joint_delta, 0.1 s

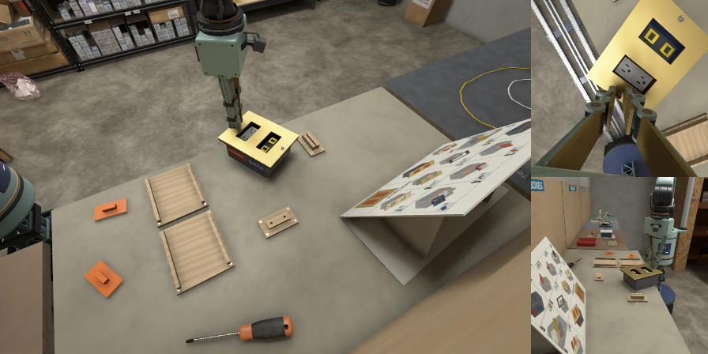R joints 20 46 87 0 46 -166, 850 -296 97, 0 0 -100, -55 -84 0, 14. Torso joints 140. Base. Camera 689 -809 570, 25 52 -82, 89 -45 -1

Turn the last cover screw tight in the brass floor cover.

R500500500500500500486 B500500500
